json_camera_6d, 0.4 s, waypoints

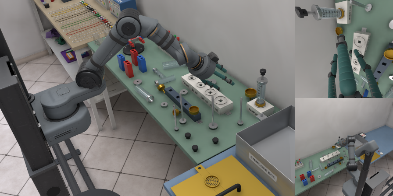R 339 -80 1518, 68 31 66, -10 94 -33, 78. Base. Camera 1069, -13 -79 -60
{"arm": {"position": [0.339, -0.080, 1.518], "rotation": [0.722, -0.158, -0.674, -0.102, 0.939, -0.329], "gripper": 0.078}, "base": [0.000, 0.000, 0.000]}

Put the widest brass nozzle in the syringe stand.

{"arm": {"position": [0.398, -0.079, 1.550], "rotation": [0.670, -0.574, -0.471, 0.113, 0.706, -0.699], "gripper": 0.078}, "base": [0.000, 0.000, 0.000]}
